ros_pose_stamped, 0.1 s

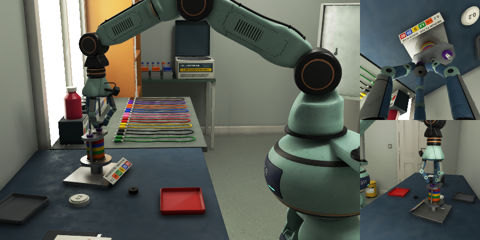R 617 -208 174, 0 0 -100, 95 31 0, 23, tips 0 -19 147, 17 11 146, -17 9 146. Base. Camera 416 1029 516, -5 -96 -26, -100 5 0
pose: {position: {x: 0.6171, y: -0.2076, z: 0.1745}, orientation: {x: 0.587, y: 0.810, z: -0.001, w: 0.001}}
gripper: {position: 0.0229}
thumb: {thumb_x: 0.0000, thumb_y: -0.0189, thumb_z: 0.1467}
index: {index_x: 0.0166, index_y: 0.0109, index_z: 0.1463}
middle: {middle_x: -0.0173, middle_y: 0.0091, middle_z: 0.1462}
base: {forward: 0.0000, left: 0.0000, turn_left: 0.000}

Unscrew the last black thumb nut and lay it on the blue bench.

pose: {position: {x: 0.6172, y: -0.2066, z: 0.1755}, orientation: {x: 0.374, y: 0.928, z: 0.000, w: 0.002}}
gripper: {position: 0.0083}
thumb: {thumb_x: 0.0000, thumb_y: -0.0054, thumb_z: 0.1406}
index: {index_x: 0.0025, index_y: -0.0021, index_z: 0.1373}
middle: {middle_x: -0.0003, middle_y: 0.0022, middle_z: 0.1372}
base: {forward: -0.0001, left: 0.0000, turn_left: 0.000}
